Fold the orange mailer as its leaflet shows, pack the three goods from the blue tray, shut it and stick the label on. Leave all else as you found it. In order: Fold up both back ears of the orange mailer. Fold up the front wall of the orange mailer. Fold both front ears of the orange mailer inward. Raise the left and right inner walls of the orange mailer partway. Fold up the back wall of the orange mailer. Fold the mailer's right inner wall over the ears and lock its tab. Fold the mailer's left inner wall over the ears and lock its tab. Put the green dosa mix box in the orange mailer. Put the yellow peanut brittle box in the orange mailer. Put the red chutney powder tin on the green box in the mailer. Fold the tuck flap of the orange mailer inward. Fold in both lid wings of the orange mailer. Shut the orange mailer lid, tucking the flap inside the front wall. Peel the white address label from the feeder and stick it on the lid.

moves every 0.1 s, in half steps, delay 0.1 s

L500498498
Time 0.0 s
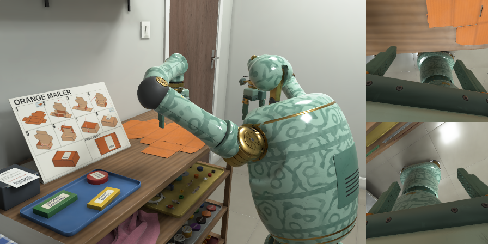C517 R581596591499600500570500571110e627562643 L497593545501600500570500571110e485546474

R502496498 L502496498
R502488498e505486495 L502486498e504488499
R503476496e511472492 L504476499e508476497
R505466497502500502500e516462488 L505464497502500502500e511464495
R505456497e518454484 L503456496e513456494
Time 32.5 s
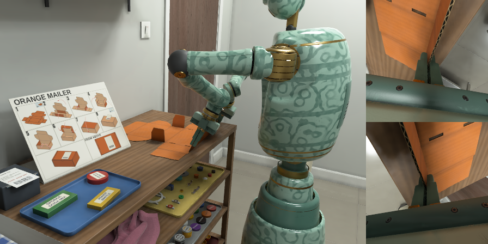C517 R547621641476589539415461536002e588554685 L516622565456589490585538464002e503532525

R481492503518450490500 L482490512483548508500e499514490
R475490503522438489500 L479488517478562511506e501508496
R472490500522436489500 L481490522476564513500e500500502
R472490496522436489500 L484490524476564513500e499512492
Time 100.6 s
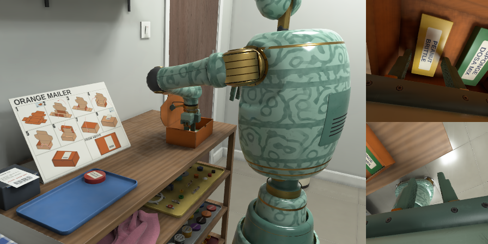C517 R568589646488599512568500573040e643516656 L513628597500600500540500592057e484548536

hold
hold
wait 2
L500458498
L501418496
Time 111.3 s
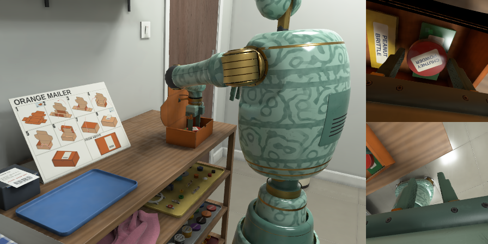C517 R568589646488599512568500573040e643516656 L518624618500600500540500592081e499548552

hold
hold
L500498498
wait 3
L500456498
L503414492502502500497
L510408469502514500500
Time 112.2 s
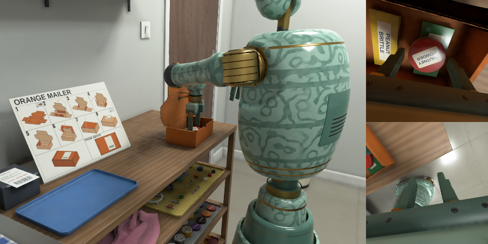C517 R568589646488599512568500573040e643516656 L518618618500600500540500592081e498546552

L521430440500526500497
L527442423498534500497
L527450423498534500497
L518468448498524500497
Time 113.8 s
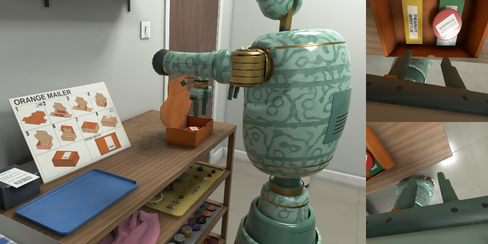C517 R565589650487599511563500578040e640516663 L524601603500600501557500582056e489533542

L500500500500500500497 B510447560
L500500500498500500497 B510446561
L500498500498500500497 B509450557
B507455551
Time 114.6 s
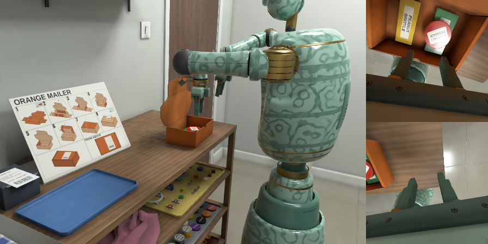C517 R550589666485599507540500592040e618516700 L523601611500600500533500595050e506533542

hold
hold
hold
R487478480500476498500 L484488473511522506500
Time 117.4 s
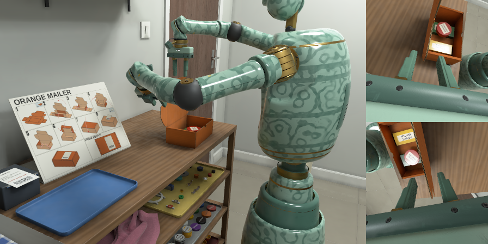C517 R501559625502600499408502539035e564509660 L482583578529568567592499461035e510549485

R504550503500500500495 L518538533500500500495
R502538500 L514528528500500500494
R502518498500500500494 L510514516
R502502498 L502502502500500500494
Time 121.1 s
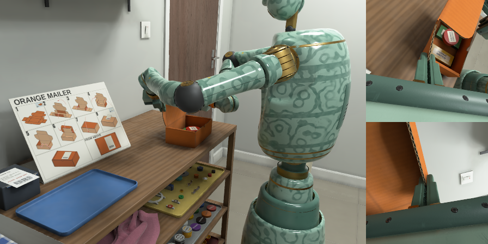C517 R505578623409484538515401495002e564547662 L484590584517571568599487490002e511550484

R495516503518502533500e517564482 L502498500499492496500
Re510534489 L502498500499496496500
R502502500499504492500 L504498501500498498500
R506494499490504470500e507484525 L506498499502500502500
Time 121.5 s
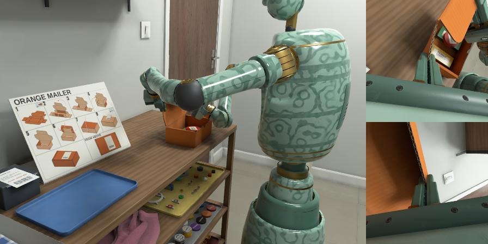C517 R504580624416459535538409486002e568559660 L484590584515572568599485495003e511549484

R508488497484504457510 L508500499503500505500
R510486497481502451505 L508500497503500505500
R508484497480502453511 L507500497503500505500
R511484495480502453500 L507500497503500505500
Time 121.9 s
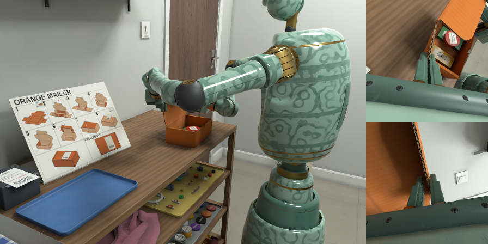C517 R506578623409487539513401495006e569553666 L486590584512571569599488495002e511549482

R517480492482502455511 L506500499503500507500
R528476488484502459500e508480517 L507498497503500507500
R539474481485500466506e507494511 L507498497503500507500
R549470479486500472500e508512503 L507498497503500505500
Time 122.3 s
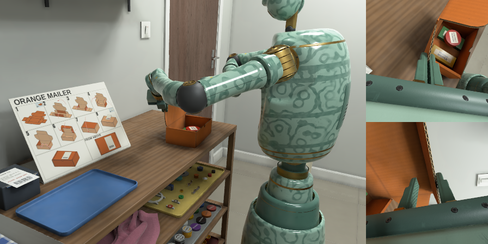C517 R509574621410521539480402509034e570547670 L487590584509570571600493494002e513549480

R541476482491500479500e504520499 L504498499503500505500
R521486491
hold
hold
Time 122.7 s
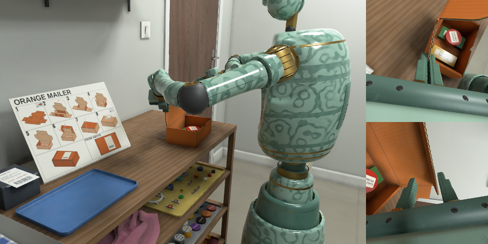C517 R517570618415538536465408515040e571549671 L487590583507570571600497494002e513550478

hold
R508482513489502476500
R516468529477500452500
R523466538467496447500
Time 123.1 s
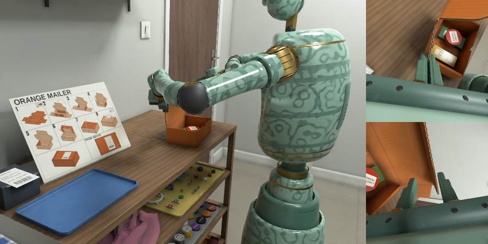C517 R517569619417543536460410517040e571548672 L487590583507570572600497494002e513550479

R524480542462492452500
R520498547453486463500
R516512555443482474500e612564566
R516520561440480479500e621570556
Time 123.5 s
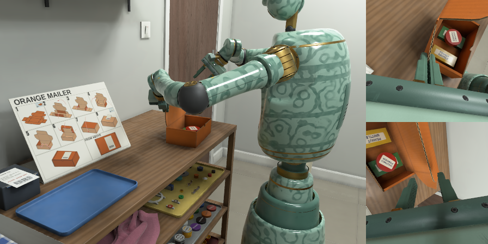C517 R521565627437576515431436534040e583543684 L487590583507570571600497494002e513550479

R516518559440482481500e611550540
R514514559440482481500e599536530
R512514558440482481500
R501522561444482482500
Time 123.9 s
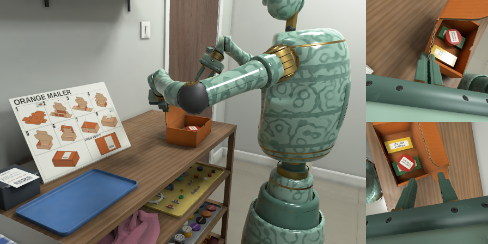C517 R524569640450582472418466546040e605555694 L487590583507570571600497494002e513549479

R485532561450482483500
R461552559458484482500
R444564555468488481500
R456548536484494488500 L500500500
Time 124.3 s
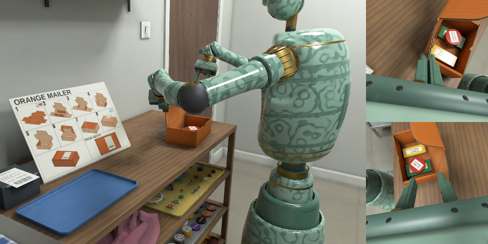C517 R521575653466571438410494542040e609559693 L487590583507570571600497494002e513550478

R482518514
R500502500502500500500
hold
hold
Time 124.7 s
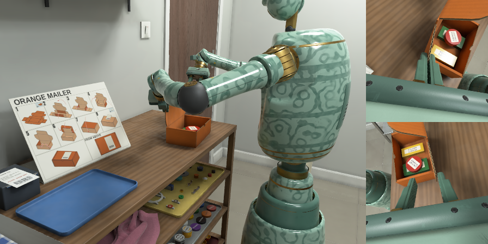C517 R516581657472568432408502540040e602560690 L487590583507569572600497494002e513550478

hold
hold
R484500502500494500500
R467502503500488500494
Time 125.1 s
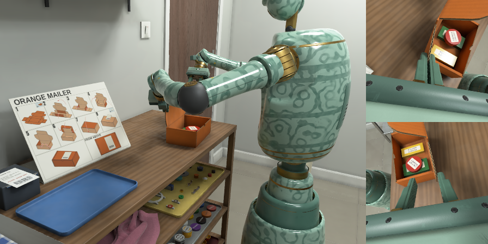C517 R515582657472568432408502540040e602561690 L487590583507569572600497494002e513550478

R469514490500490500500
R482526473502496500495
R489534464
R491532466500500500494
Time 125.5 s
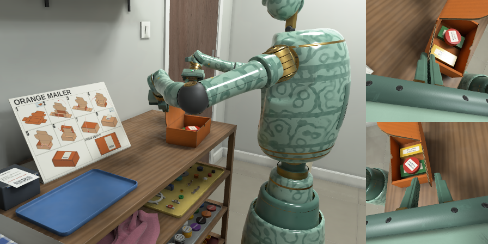C517 R510585655477568431406502534030e594561686 L487590583507569572600496494002e513550478

R493520479
R499508492500500500494
hold
R502498500500500500494
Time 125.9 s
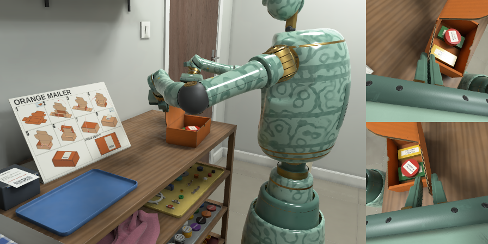C517 R508589650477568430406502534018e593563684 L487590583507569572600497494002e513550478

hold
R500498500500500500496
hold
R500498498500500502497
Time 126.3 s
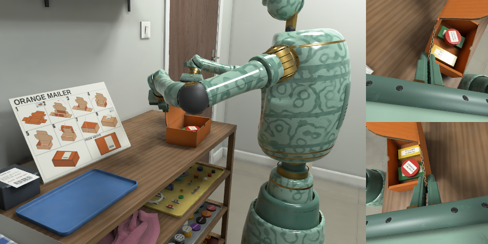C517 R508589651477568430406502534005e593563684 L487590583507569572600497494002e513550478

hold
R502498498500504500500 L502498500500496500500
R507498497500522500500 L508500501500482502500
R513500494502540500500 L516500502502466502500
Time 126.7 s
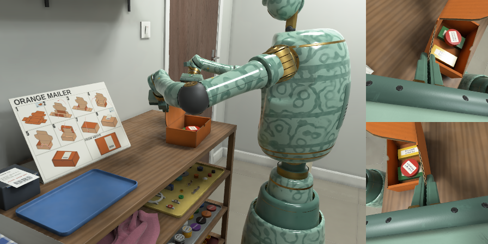C517 R508589651476568431406502535002e594563684 L487590583506569572600497494002e513550478

R518500488502548500504 L520500503502458502500
R516500488502550500500 L518500503500458500500
R512500486502552498500 L516500504500458498500
R512500486502552498500 L515500506498458498500
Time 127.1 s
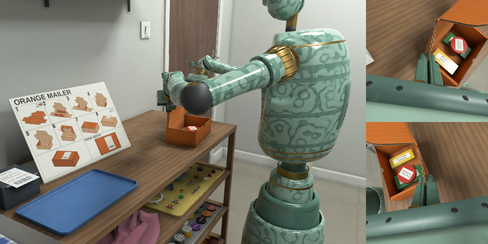C517 R511589649455568442422501563002e607567688 L490590583485569571598499521002e515549475

R510500483500550498500e532512503 L515500506498456498500
R508500485500550498500e521516495 L513500508500458498500
R506500483502550498500 L513500508500458498500
R506502483502550498500 L511500510500458500500
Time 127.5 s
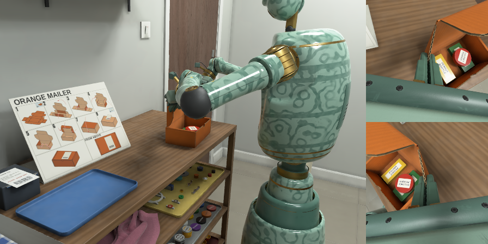C517 R513589647437569463451502587002e615570689 L493590584464569563586499551002e515553478

R505502482502550498500 L510502512500456500500
R503502482502550498500 L508502511500458498500
R501502482502550498500 L508502511500458498500
R498502484502550498500 L508502511500456500500
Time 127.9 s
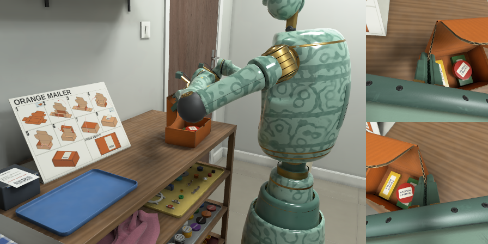C517 R515589643429569489486501599003e612574685 L495590586446569548567500575003e512560490

R496502483502550498500 L507502511500456500500
R496502485502552498500 L506502513500456498500
R494502485502552498500 L504502513500456498500e507528582
R494502485504548503500 L505504511500458502500
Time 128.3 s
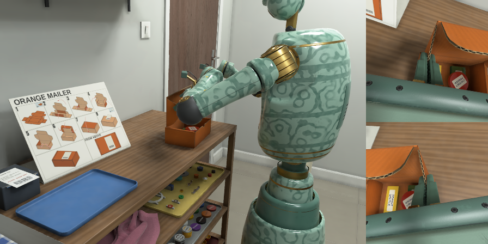C517 R514589640430570516523501597003e602581675 L497590589434569529541500591003e512567506

R506508487508530515500 L512508504506474515500
R520512491512512528500 L521514495512490528500
R527516492513502534500 L526516490513498534500
R527520492515500534500 L526518488513498536500
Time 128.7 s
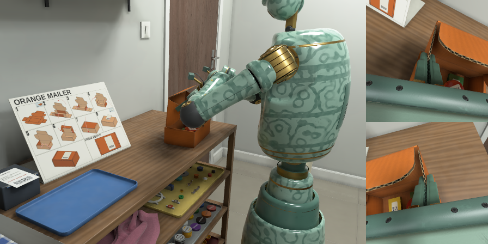C517 R516590637428560535545502589003e600588666 L500591590423561519523499597003e515573515

R525522493515500536500e543500526 L524520489515498538500e528538486
R525524493515500536500e537498521 L522522489514498540500e536544485
R523526495515502536500e533502513 L521522491514498540500e538544485
R523528495515502536500e530506502 L520524491514498540500e540540488
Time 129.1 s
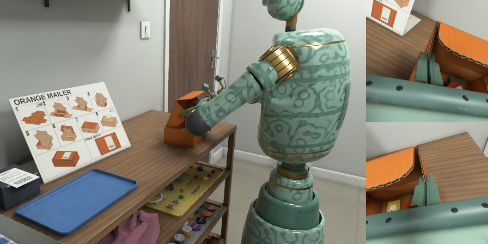C517 R521594635415536539544505590002e609588672 L505595588410536524524495597002e520580512

R521530495515502536500e525510497 L518526490515498538500e540540490
R517530496513502534500 L515524492513496536500e540536491
R510520497509502521500 L511516493509498523500e527524496
R504510501503502507500 L503504496503498508500
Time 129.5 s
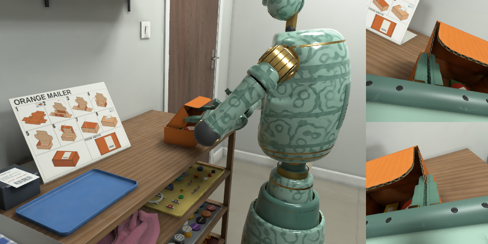C517 R525599633409507541542508590002e614589672 L509601587404508526526492596002e528588510

R502504502
hold
R502504502500502500515
R503504505
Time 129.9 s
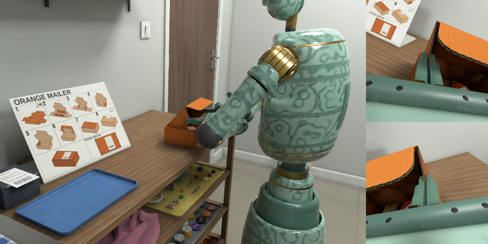C517 R525600633409504542542508591002e614589671 L509601587404504526526492596002e529589510

R508502503
R527498494
R550496489500500498495
R555498524
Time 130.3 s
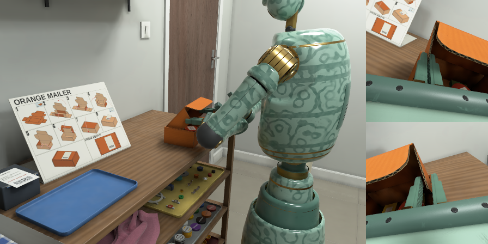C517 R527600633409504542542508590017e616590671 L509601586404505526526492596002e529589509

R541496564503498496506e546454561
R505486577511482479500
R469472558518464458511
R451462548526452443500
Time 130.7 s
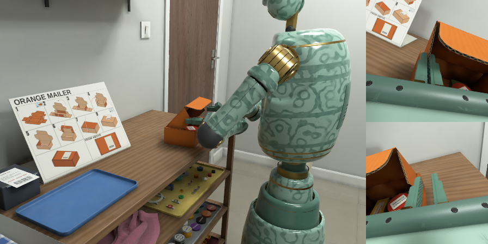C517 R535599642408508538538503592018e624581682 L509601586403505525525492597002e529589510

R450458541527450439507
R457458532527450441500e486360557 L502500500502500502500
R465458519525450441508e476368539
R478458499525450441500e461382521
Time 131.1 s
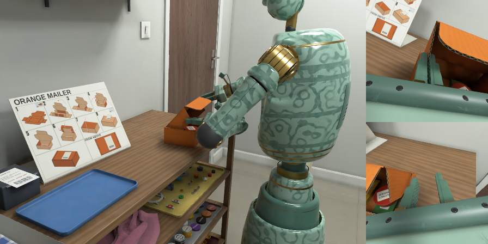C517 R525591651410542510499476597032e622553698 L509601587403504525525492597002e529589510

R487456480524448443508e443392504 L500498500
R492456471527448441500
R494456469527448439507
R499458465527450439500
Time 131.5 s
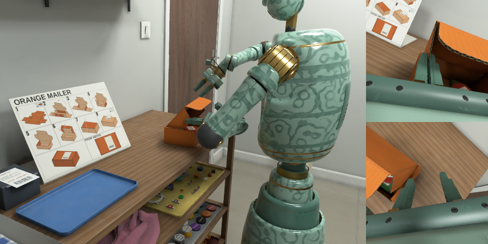C517 R521583649434575492454468583048e612530700 L509601587403504525525492597002e529589510

R501462454527450441504
R503476420523454449500
R508492386520460456503
R511500368520466460500
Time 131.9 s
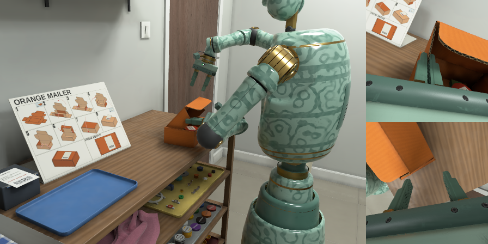C517 R521576638471595492419480555059e592513690 L509601587403504525525492597002e529589510

R506502370518470462500
R493516382512480475500
R480530400503490490500
R484524439
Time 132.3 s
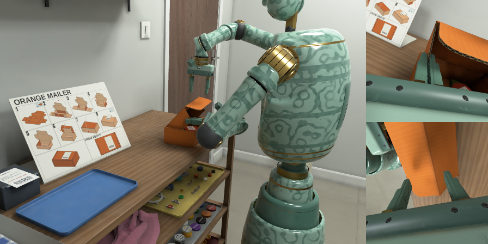C517 R522577612497600501406497535062e569507667 L509601587403504526525493596002e529589510

R493508477
hold
R500500500500500500500
hold
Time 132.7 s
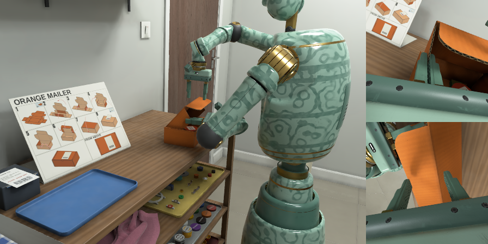C517 R520580604498600500406498534062e564509661 L509601587403504525525492597002e529589510

hold
R492516499
R484534498
R484544500
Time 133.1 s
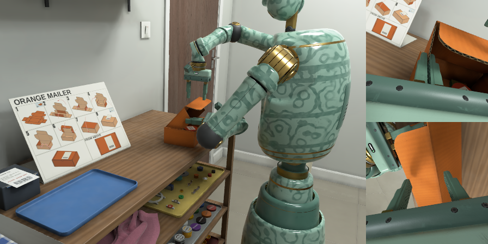C517 R519581604498600501406498534062e564510660 L509601587403504525525492597002e529589510

R488546502
R485544506
R481538507
R485524506
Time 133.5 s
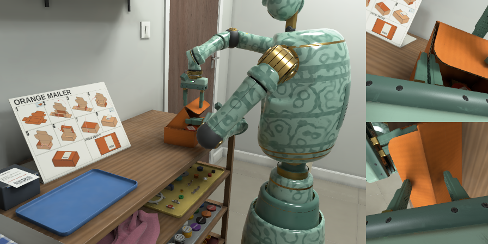C517 R516590604498600500406498534062e561517659 L509601587403504525525492597002e529589510

L502498498502500500515
L502496498
L505496495e507504491
L526496488500506500500e515510478
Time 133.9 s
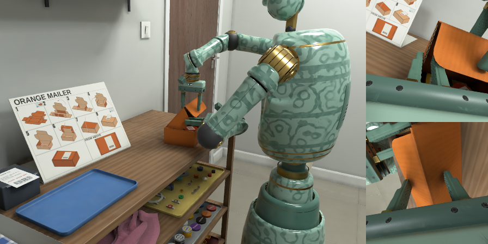C517 R514593605499600500406499534063e561520658 L509602586403504525525492597018e529589510

R500506502501500504492 L552494475500514500500e515508464
R498510502506500515494 L567494453502526500500e497486439
R495512503511500524490 L561494438502534502500e477462422
R495516503512500530500 L539494453502526500500
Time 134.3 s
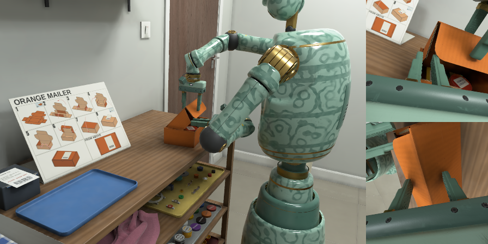C517 R514593605495600501406495533057e561519659 L517601581406504534534492594017e531589502

R498514502512500530496 L513500480
R500514502510500532500
R500512502510500530494
R500512500512500530500
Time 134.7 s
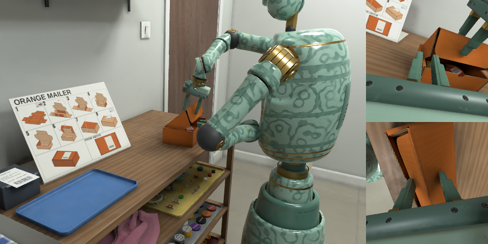C517 R513596605474596509409473532047e562518659 L522601575411504545544491589017e528585495

R502512500512500530496
R502514500512500530500
R504514501510500528500
R506518499510500528500
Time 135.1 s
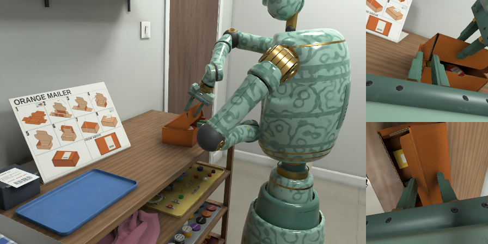C517 R513599605454587516418452529039e561517657 L522601575411504545544491589017e528585495

R508520499510500528503e486512472
R508524497509500523500
R509522495508500517500
R507514497505500509500
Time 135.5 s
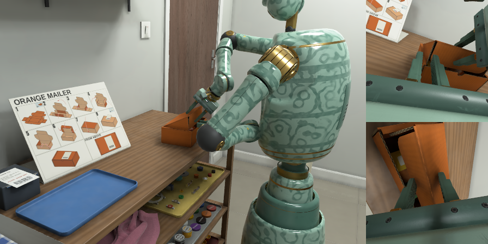C517 R515602605438576521429435526043e558520653 L522601575411504545544491589017e528585495

R505506497
R502500498500500500500
hold
hold
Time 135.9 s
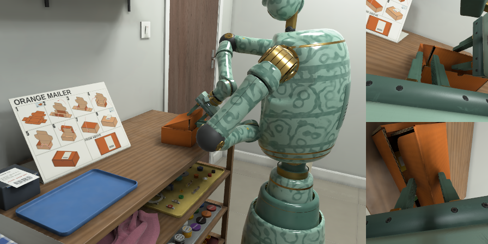C517 R515604604435573523432431525043e557522650 L522601575411504545544491589017e528585495

R500504502494500483508 L488498486476504511503
R499508504489500466519 L475496474453510520505e461450478
R499506504484498457500 L466496467442512524500e453434475
R508506499482498455511 L466496469444510524500e459434476
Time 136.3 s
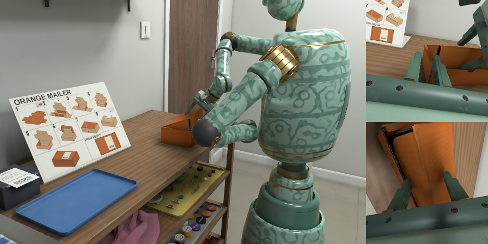C517 R515605604447583519422444528061e558521653 L519600572412506548548514587022e525580492

R515502496482500455500 L466494467444510524500e463434477
R517504492484500457503 L469494465442510524505e467434477
R517514492486500460500 L467496465442510524500e476438470
R515524494487500464500 L464498467442510524503e492448458
